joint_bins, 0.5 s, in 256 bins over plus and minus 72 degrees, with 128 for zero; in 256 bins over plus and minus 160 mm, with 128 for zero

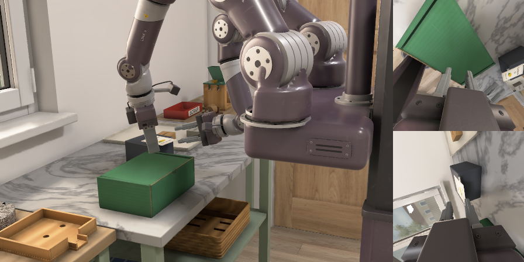R joints 18 57 40 103 -20 -93 86, 494 -246 106, 96 6 -26, -27 4 -96, 30. L joints -18 34 27 88 31 31 28, 450 -1 147, -2 -27 -96, 61 -77 20, 36. Torso joints 776. Base. Camera -186 1024 503, 43 -87 -26, -90 -44 -2

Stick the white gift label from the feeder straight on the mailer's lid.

128 128 128 128 128 128 128 82 121 139 117 112 85 142 121 97 128 128 128 128
